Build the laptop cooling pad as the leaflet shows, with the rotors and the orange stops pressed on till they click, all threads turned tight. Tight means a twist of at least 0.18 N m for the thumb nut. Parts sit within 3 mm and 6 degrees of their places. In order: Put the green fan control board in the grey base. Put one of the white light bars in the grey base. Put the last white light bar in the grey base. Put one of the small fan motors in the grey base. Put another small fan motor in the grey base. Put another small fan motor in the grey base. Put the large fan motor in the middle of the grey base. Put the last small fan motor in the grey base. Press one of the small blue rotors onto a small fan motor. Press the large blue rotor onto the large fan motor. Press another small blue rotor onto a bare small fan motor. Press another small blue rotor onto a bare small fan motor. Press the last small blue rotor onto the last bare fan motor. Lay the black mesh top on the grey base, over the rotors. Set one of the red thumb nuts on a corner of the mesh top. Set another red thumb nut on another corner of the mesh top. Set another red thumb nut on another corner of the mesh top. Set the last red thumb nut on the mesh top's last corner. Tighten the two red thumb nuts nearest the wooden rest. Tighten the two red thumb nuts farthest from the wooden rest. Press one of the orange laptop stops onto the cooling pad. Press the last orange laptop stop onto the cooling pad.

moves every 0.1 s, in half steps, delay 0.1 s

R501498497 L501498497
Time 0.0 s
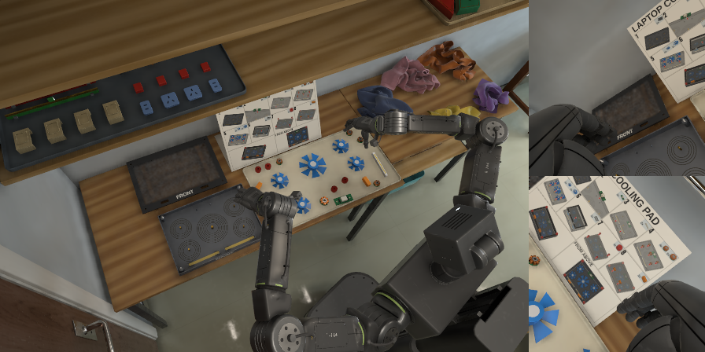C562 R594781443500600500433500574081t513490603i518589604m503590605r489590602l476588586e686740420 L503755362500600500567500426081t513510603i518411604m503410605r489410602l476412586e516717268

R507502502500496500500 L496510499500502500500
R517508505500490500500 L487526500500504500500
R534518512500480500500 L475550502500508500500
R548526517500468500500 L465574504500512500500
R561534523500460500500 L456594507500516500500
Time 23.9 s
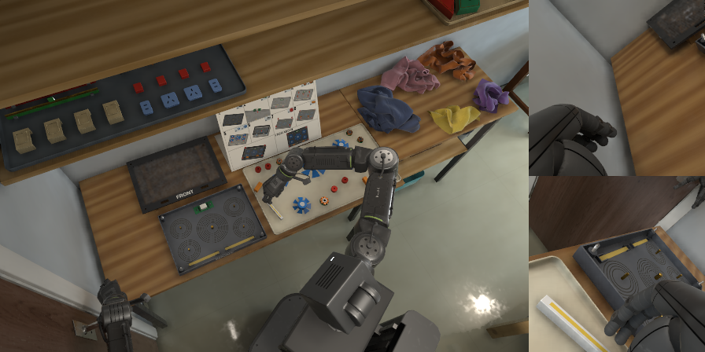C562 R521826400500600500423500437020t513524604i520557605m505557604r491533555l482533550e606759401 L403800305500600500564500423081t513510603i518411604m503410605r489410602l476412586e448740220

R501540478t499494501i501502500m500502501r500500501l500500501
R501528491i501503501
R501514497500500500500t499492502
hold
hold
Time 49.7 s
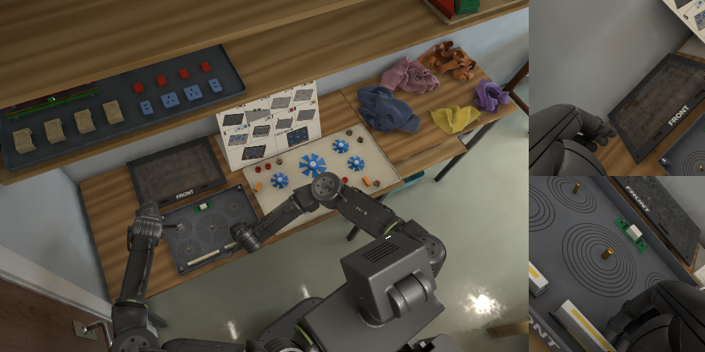C562 R489831360511599489450515585006t513530605i520549605m505547606r491536548l482535544e558746371 L430767353500600500534500406081t513510603i518411604m503410605r489410602l476412586e445707258

R503502503498502505500
R503502503499502504500
R504502501504500505500
R506502498511500507500
R505502496513500508500
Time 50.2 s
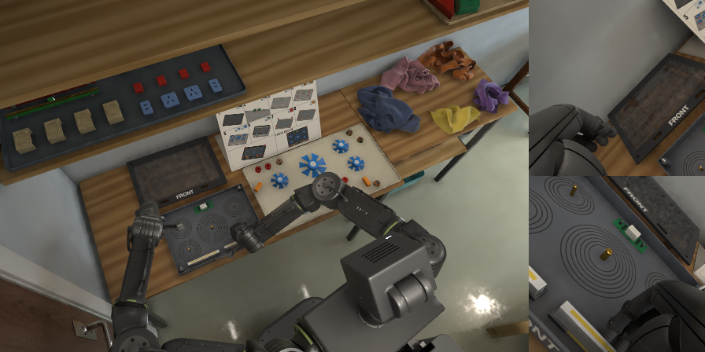C562 R489832360508599489450513586006t513529605i520548605m505547606r491536548l482535544e559747371 L430767353500600500534500406081t513510603i518411604m503410605r489410602l476412586e445707258

R505502496511500507500e492498494
hold
hold
R502498499503500501500
hold
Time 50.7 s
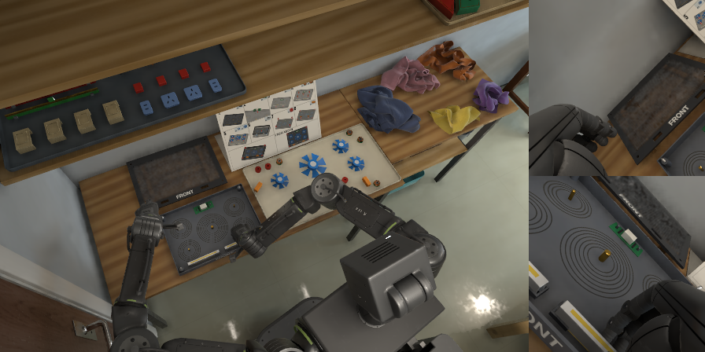C562 R489832360504600495450507586006t513529605i520548605m505547606r491536548l482535544e558747371 L430767354500600500534500406081t513510603i518411604m503410605r489410602l476412586e445708258

hold
R504498499500500500500
Rt500504499i500498500m500497499
Rt501500500i500500501m500499500
Rt500499500i500501500m500501500
Rt500499500i500502500m500502500
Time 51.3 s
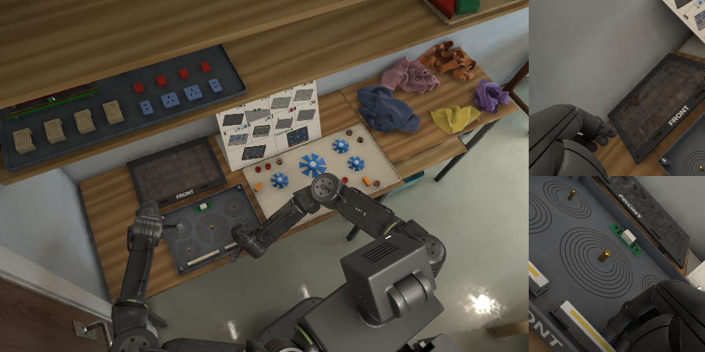C562 R490832360504600496450506586008t514528605i520549606m505548606r491536548l482535544e558747370 L430767354500600500534500406081t513510603i518411604m503410605r489410602l476412586e445708258

Rt500498499i500503499m500503499
Rt500497500
Rm500502500
Rt499496500
R503498501495500498500
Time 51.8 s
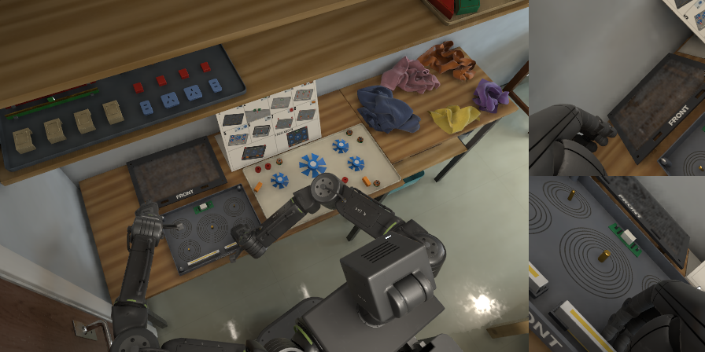C562 R490832360504600496450506586012t514527604i520552605m505551606r491536548l482535544e558747370 L430767354500600500534500406081t513510603i518411604m503410605r489410602l476412586e445708258

R503498501487500494500t499496500
R501496502483500493500t499495501
R501494502485500493500
R501490502490500495500
R503486501t500497501
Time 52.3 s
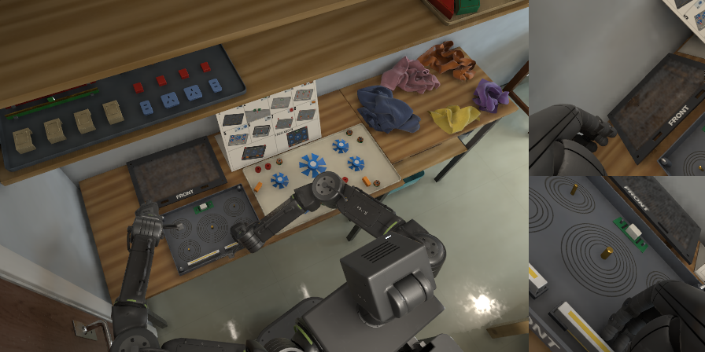C562 R489832360508599487450516585015t513524605i520552605m505551606r491536548l482535544e559747371 L430767354500600500534500406081t513510603i518411604m503410605r489410602l476412586e445708258

R503474501
R504460501t501501500m500501500r500500501l500500501
R513444514500504500500t501502500
R530430538502508499500t500503499r500500501e530454536
R548436566502514499500t500503499r500498503l501498503e546452546
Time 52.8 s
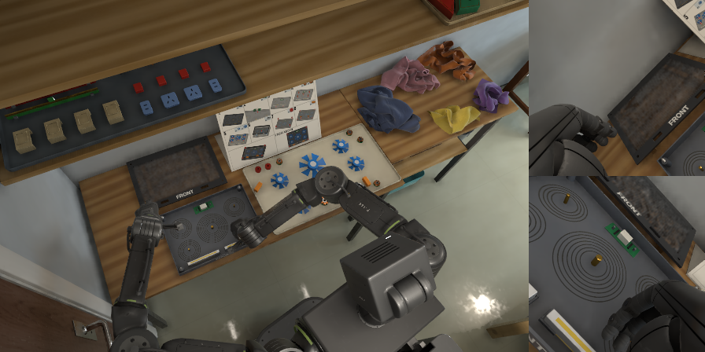C562 R490824361509599486451517586016t513524605i520552605m505552606r491536549l482535544e560743374 L430767353500600500534500406081t513510603i518411604m503410605r489410602l476412586e445708258

R567456589504520499500r500498504l500499503e560458549
R578480602504524499500r500499502e569476546
R583492609506526498500r500500502l500500501e571484541
R586498608506526498500r500500502l500500501e572486536
R589498604506526498500l500500501e573488532
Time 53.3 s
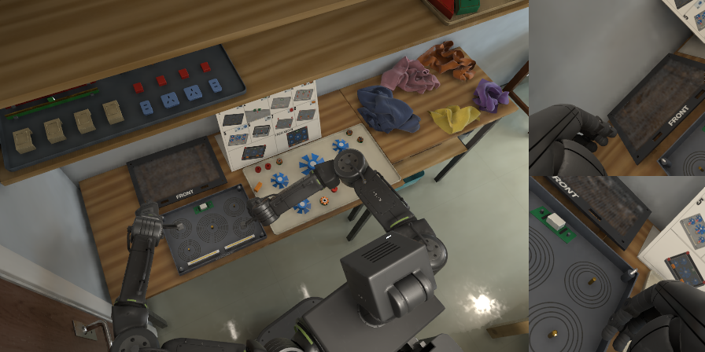C562 R505817381507599487465514593013t513526604i520552605m505552606r491534553l482534548e573735384 L430767354500600500534500406081t513510603i518411604m503410605r489410602l476412586e445707258

R594498600506528498500r500500502l500500501e576488529
R601498594506528498500e579488525
R606500590506528498500l501500501e579492521
R610500584506528498500e582490518
R614498577506530500500e583492513
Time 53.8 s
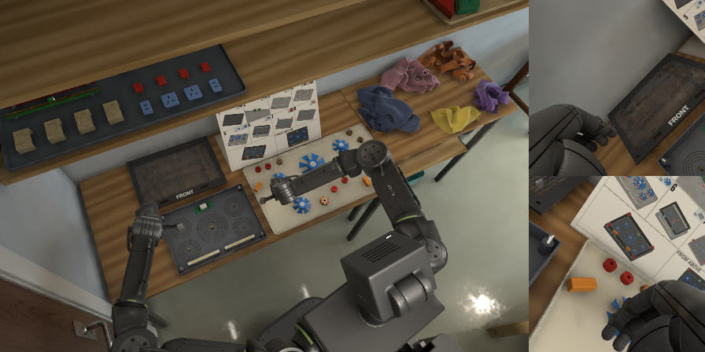C562 R525817402506599490485511598013t513526604i520552605m505552606r491534555l482534549e590732390 L430767354500600500534500406081t513510603i518411604m503410605r489410602l476412586e445708258

R618498571506530500500l500499501e588492509
R622498563506530500500e589492505
R625500556506530498500e591492500
R628500546504530499500e592490496
R632500539504530501500e590494490
